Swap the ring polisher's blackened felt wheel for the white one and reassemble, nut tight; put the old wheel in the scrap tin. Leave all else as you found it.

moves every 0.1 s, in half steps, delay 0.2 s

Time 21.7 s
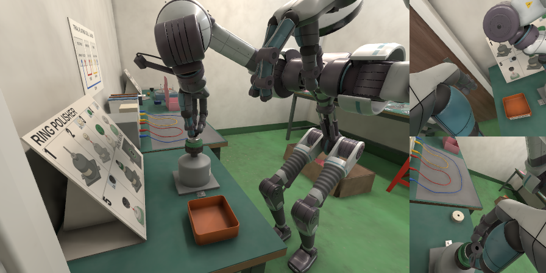C521 R492545380500600500530500595020t521538653i533579655m508578654e491467459 L538509334501600500584499554118t522514652i530370654m506370654e651503297

R503498500500402500500t503519494i499489497m500492497e508476509
R501498501500396500500t503521494i499488497m500491497
R501498501500396500500t503523493i498487496m500490496e498474534
R501498501500396500500
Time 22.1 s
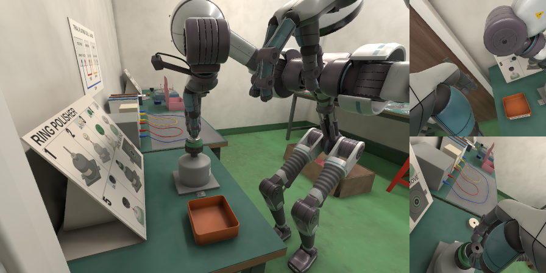C521 R492545380501600500471500596020t521538653i534579655m509578654e492464461 L539509334501600500584499554118t522514652i530370654m506370654e651503297

R500498500500398500500e490476557
R499498501499398501500
R497498503497396500500e480486585
R496498501497396500500e469506597
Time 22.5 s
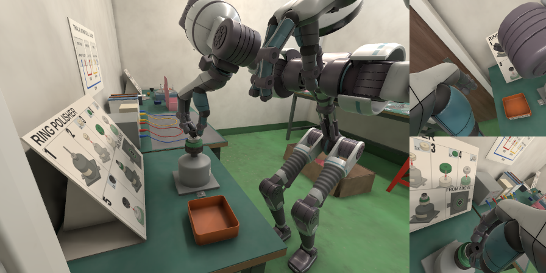C521 R493545380500600501415500553019t521538653i534578655m509578654e490460471 L538509334501600500584499554118t522514652i530370654m506370654e651503297

R496498501499398499500e454542608
R496500501499402499500
R496498501496426498500
R497494500496452498500
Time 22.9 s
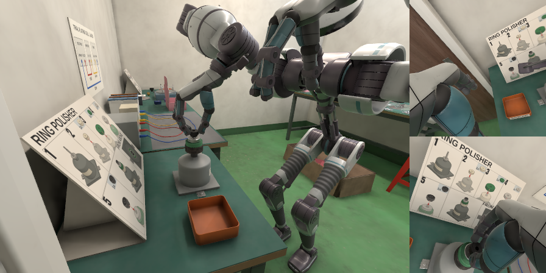C521 R492545381500600502401500485019t521537653i534578654m509577654e483465490 L539509334501600500584499554118t522514652i530370654m506370654e651503297

R497494500497474500500
R497490497497486500500
R497476500499494499500e495510515
R494462505499496499500e490520522
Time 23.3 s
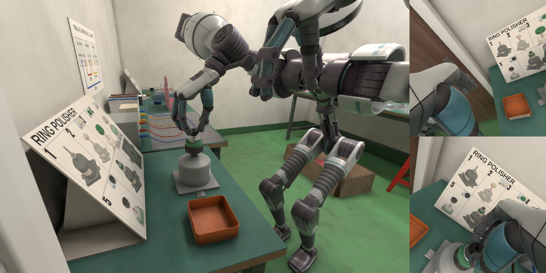C521 R492544381499600500408500461019t521537653i534578654m509577654e481467499 L539509334501600500584499554118t522514652i530370654m506370654e651503297

R474468528499486499500e487528557
R452486554500474500500
R435500574499466499500
R432512583499462499500
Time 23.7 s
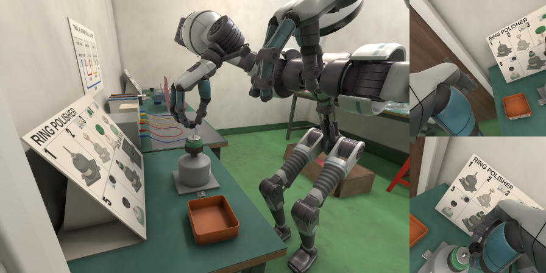C521 R488538385499600500412500452019t521538653i534578654m509577654e479472509 L539509334501600500584499554118t522514652i530370654m506370654e651503297

R435528577499462499500e503554626
R441548569499462499500e507558609
R455576551499468499500e504562582
R465596539499472499500e502560560
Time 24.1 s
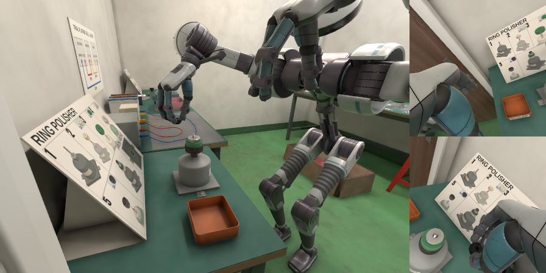C521 R475544401500600500428500431019t521538653i534578654m509577654e479483534 L538509334501600500584499554118t522514652i530370654m506370654e651503297

R477608528500476500500
R479608524500478500500
R483604520500480500500
R486598518499484499500e499546514
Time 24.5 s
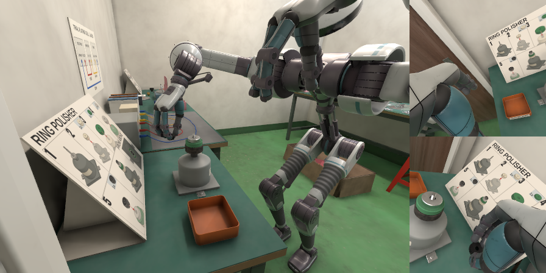C521 R470561407500600500440500420019t521538653i534578654m509577654e479492542 L538509334501600500584499554118t522514652i530370654m506370654e651503297

R492584509e498532507
R497568503
R501548499
R500532500
